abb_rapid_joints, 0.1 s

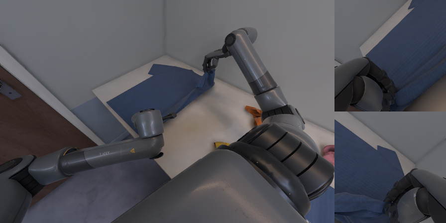R joints 0 63 26 100 72 -82 -11, 502 -559 973, -1 0 -100, 99 16 -1, 0, tips 18 48 119, 25 60 125, 6 57 124, -13 52 121. L joints 61 21 -80 124 27 -110 108, 399 -98 881, 0 0 -100, -100 -8 0, 0, tips 18 -49 119, 25 -60 125, 6 -57 124, -13 -52 121. Torso joints 601. Base. Head -31 52. Camera 114 -40 1349, 53 -32 -78, -52 -85 0
T_ROB_R: MoveAbsJ [0.4,63.0,26.4,99.8,71.6,-82.2,-10.8], vmax, fine, tool0;
T_ROB_R: g_MoveTo 0.0;
T_ROB_R: Set_thumb [18.3,48.4,118.7];
T_ROB_R: Set_index [24.7,60.2,124.8];
T_ROB_R: Set_middle [5.6,56.6,123.7];
T_ROB_R: Set_ring [-13.0,52.4,121.4];
T_ROB_L: MoveAbsJ [61.0,21.4,-80.0,123.8,26.9,-109.8,107.8], vmax, fine, tool0;
T_ROB_L: g_MoveTo 0.0;
T_ROB_L: Set_thumb [17.5,-49.3,118.8];
T_ROB_L: Set_index [24.7,-60.3,125.1];
T_ROB_L: Set_middle [5.6,-57.2,124.0];
T_ROB_L: Set_ring [-13.0,-52.0,121.4];
Set_torso [600.5];
Set_base [0.0,0.0,0.0];
Set_head [-31.4,51.6];

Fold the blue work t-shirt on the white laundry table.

T_ROB_R: MoveAbsJ [4.4,64.2,23.1,96.9,72.6,-81.8,-12.5], vmax, fine, tool0;
T_ROB_R: Set_thumb [21.5,70.0,106.5];
T_ROB_R: Set_index [22.7,37.7,114.6];
T_ROB_R: Set_middle [5.6,47.5,119.4];
T_ROB_R: Set_ring [-13.1,52.3,121.4];
T_ROB_L: MoveAbsJ [61.1,22.0,-79.4,123.3,27.1,-109.1,107.0], vmax, fine, tool0;
T_ROB_L: Set_thumb [21.1,-70.9,106.5];
T_ROB_L: Set_index [22.7,-36.3,114.1];
T_ROB_L: Set_middle [5.6,-47.0,119.0];
T_ROB_L: Set_ring [-13.2,-52.8,121.4];
